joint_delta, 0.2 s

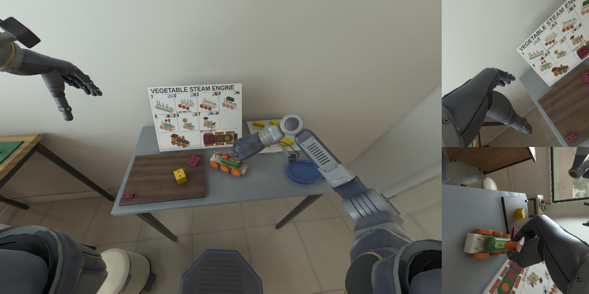R joints 41 58 -68 91 96 -77 -101, 484 -49 105, 44 37 -82, -62 79 2, 7, tips 15 31 124, 16 60 125, 7 45 62, -10 43 56, -22 42 51. L joints 74 95 -43 91 84 -102 16, 451 386 358, 0 0 -100, -100 0 0, 96, tips 15 12 123, 21 -106 124, 4 -106 125, -13 -107 122, -28 -104 102. Torso joints 579. Base. Camera 112 4 578, 66 2 -75, 3 -100 0

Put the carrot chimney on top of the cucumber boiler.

R507487495506491508488493t501514496i502487496m500500500r500500500l500500500 B500500500
